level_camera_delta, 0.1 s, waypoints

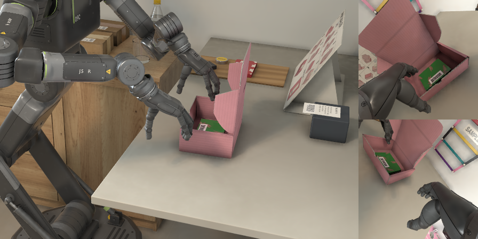R -7 709 1294, 0 100 0, 98 0 21, 80, tips 15 -1 124, 21 94 126, 4 94 126, -12 95 122, -28 95 107. L 79 723 1586, 1 100 0, -93 1 36, 96, tips 15 9 124, 21 -103 125, 4 -102 125, -13 -103 122, -28 -102 104. Base. Camera 1680, 2 46 89, 100 -4 0

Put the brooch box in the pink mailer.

R500500500500501500499t500500500i500500500m500500500r500500500l500500500 L500490600501496501500t500500500i500500500m500499500r500500500l500500500 B500500500
